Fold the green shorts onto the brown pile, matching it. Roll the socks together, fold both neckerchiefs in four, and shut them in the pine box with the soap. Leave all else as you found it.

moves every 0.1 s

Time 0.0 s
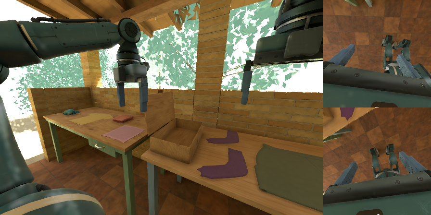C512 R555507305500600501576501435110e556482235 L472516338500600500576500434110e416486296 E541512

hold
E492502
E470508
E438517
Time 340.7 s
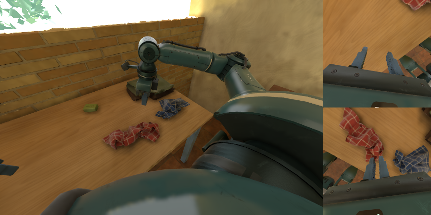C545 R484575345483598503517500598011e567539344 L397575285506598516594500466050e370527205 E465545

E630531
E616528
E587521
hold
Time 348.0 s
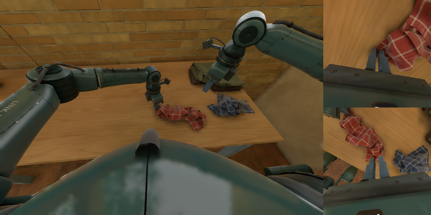C552 R541574339487598511564500577011e612537296 L488620349505600499542497409008e425545311 E495552

hold
hold
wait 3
L500500498
L500495498
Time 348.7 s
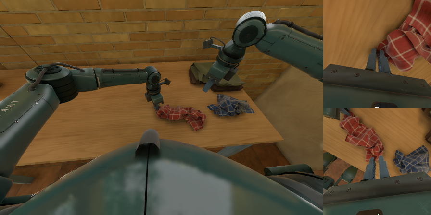C552 R541574339487598511564500577011e612537296 L489620349505600499542497409006e425545311 E495552

L500488499
L500480500500500500495
L500475501501502499500
L499473501501503498500
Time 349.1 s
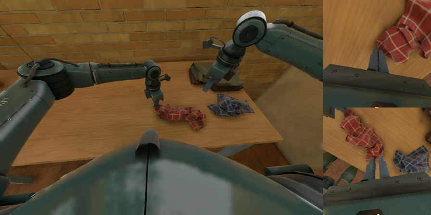C552 R541574339487598511564500577011e612537296 L489612348506600499541497409002e423541311 E495552

L497473501501504498500e489484498
L496472501501504497500e490482499
L495472502501504497500e489484498
L493473502501504497500e488489497
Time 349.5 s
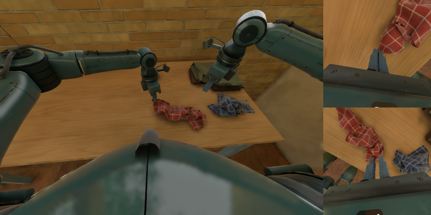C552 R541573339487598511564500577011e612537296 L487600349509600500536497407002e418534310 E495552

L491473503501505498500
L489474503501505498500
L488473503501504497500
L487474503501504497500
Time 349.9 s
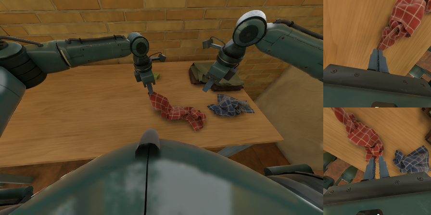C552 R541573339487598511564500577011e612537296 L482589350513599501529497404002e412530308 E495552

L486474504502504498500
L484475504502504498500
L483475504501504497500
L482476504501504497500e487489493
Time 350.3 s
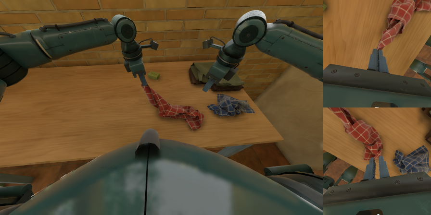C552 R541573339487598511564500577011e612537296 L476578352517598503523499403002e406527305 E495552

L483478504501504498500
L484481504501504499500
L487486503501503499500
L491491503
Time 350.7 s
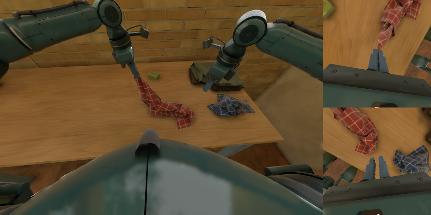C552 R541573339487598511564500577011e612537296 L469569353520598504518500402002e401523302 E495552

L496495501
hold
L500500500
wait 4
L500501500
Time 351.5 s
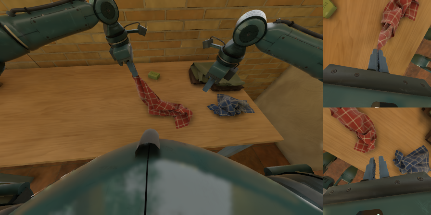C552 R541573339487598511564500577011e612537296 L468568354520598504518500402002e401523302 E495552

hold
hold
hold
L501493500501501497500
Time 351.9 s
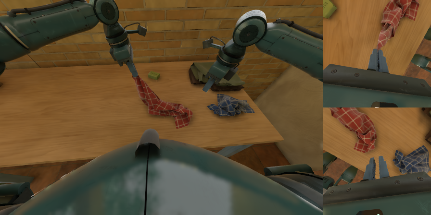C552 R541573339487598511564500577011e612537296 L468568354520598504518500402002e401523302 E495552

L503485499503502495500
L504475498504503493500
L505467498506504490500
L506459498507504488500e488492491
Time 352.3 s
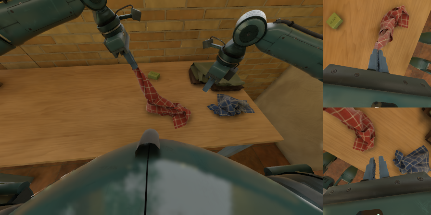C552 R541573339487598511564500577011e612537296 L470557353533594510514505401002e397522300 E495552

L507454497507505487500e488491490
L508451497508505486500e490491491
L508452497508505486500
L508451497506504486500
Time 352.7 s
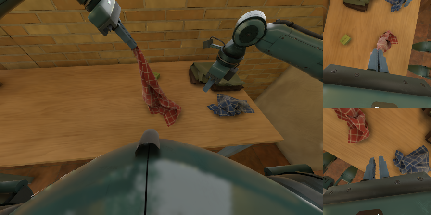C552 R541573339487598511564500577011e612537296 L473536351552584517508515401002e393518296 E495552

L508451497503504485500
L508451497501504485500
L508453497501504486500e502493499
L507456497502503487500e502492499
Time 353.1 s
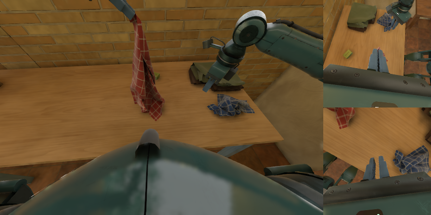C552 R541573339487598511564500577011e612537296 L476515350569571515506516401002e394516295 E495552

L506461498502502489500e503493500
L505471499501502491500
L504481500501501494500
L502490500500501497500
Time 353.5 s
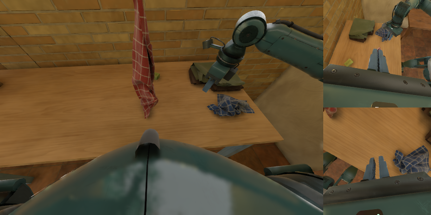C552 R541574339487598511564500577011e612537296 L478504350577562515506517402002e395514296 E495552

hold
hold
hold
E502495
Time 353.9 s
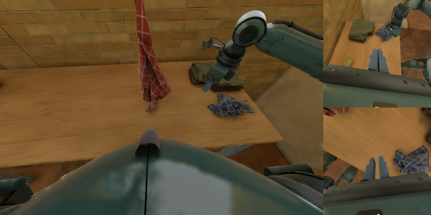C552 R541574339487598511564500577011e612537296 L478504350577562514505516401002e396514296 E495552

E508476
E516452
E520437
E518443
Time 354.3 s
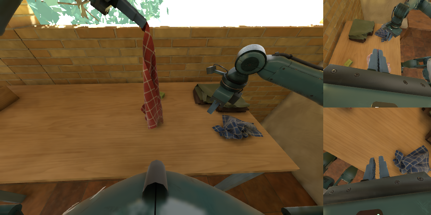C541 R548577333488598512569500573011e616540286 L486507348578562509499516401002e400517300 E498541

hold
hold
hold
hold
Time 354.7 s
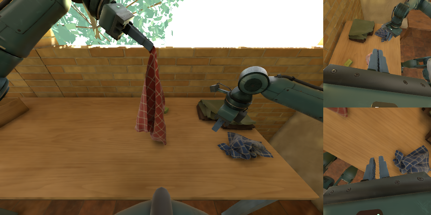C536 R550578330488598513571500571011e617541281 L489508347578562507496516401002e401518301 E500536

hold
hold
hold
hold
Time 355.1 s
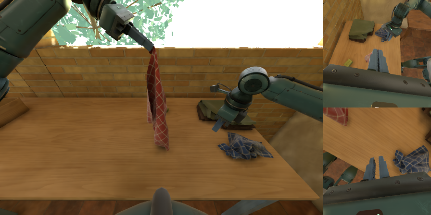C536 R550578330488598513571500571011e617542281 L489508347578562507496516401002e401518301 E500536

hold
hold
hold
hold
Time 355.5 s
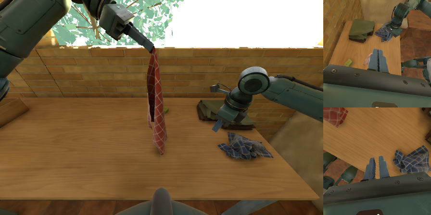C536 R550578330488598513571500571011e617542281 L489508347578562507496516401002e401518301 E500536

hold
hold
hold
hold
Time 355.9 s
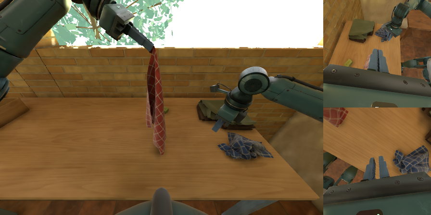C536 R550578330488598513571500571011e617542281 L489508347578562507496516401002e401518301 E500536

hold
hold
hold
hold
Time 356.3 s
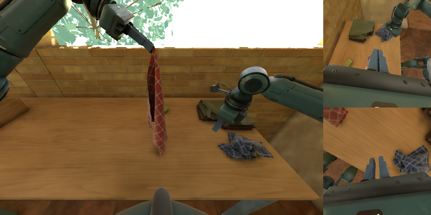C536 R550578330488598513571500571011e617542281 L489508347578562507496516401002e401518301 E500536

hold
hold
hold
hold
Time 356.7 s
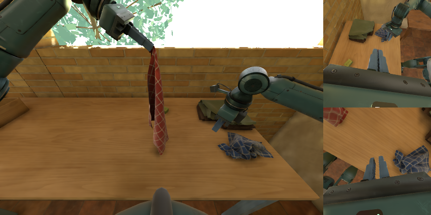C536 R550578330488598513571500571011e617542281 L489508347578562507496516401002e401518301 E500536

hold
hold
hold
hold
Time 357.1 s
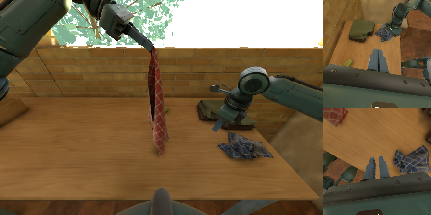C536 R550578330488598513571500571011e617542281 L489508347578562507496516401002e401518301 E500536

hold
hold
hold
hold
hold
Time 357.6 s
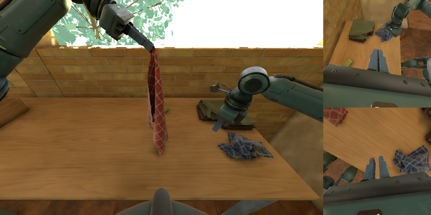C536 R550578330488598513571500571011e617542281 L489508347578562507496516401002e401518301 E500536

R500500500500499501500 L500499499500498499500
R499500500501498502500 L500499499500495499500
R498500501502497502500 L500498500500493499500
R497501501502496503503 L500497500499491499500
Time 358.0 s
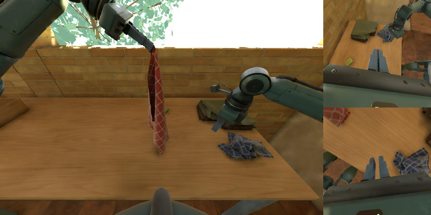C536 R550578330485598514568500573011e618542280 L489508347578561513504516401002e400518300 E500536

R497501502502495504500 L500497500498489499500
R496501502503495505500 L500497499498487498500
R495501502503495505500 L500496499499486498500
R495501501503494505500 L500496499499486498500e492491491
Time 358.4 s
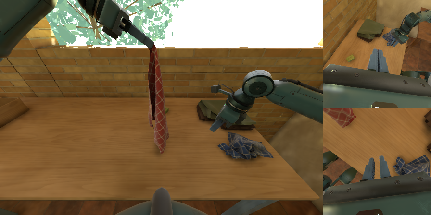C536 R548579331477596516562502578014e619543278 L489506346576560527524513404002e396517297 E500536

R495502501503494505500 L501497499498487498500e494489491
R495502502503494505504 L500496499498487498500
R494502502503494505500 L500496500498486499500
R494502502503494505500 L500497500498486499500
